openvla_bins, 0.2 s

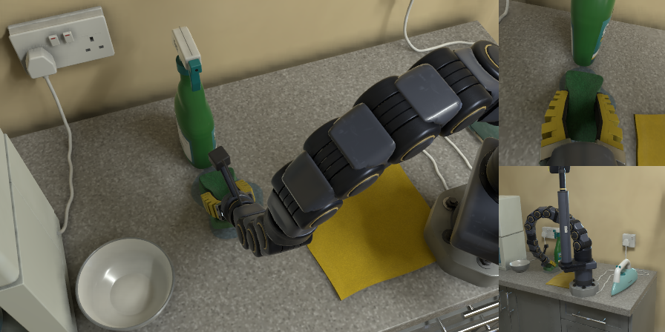R -40 47 882, -31 -22 93, 91 -34 22, 36. Camera 801, 0 -55 -83

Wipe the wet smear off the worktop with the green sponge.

125 122 132 128 128 128 93
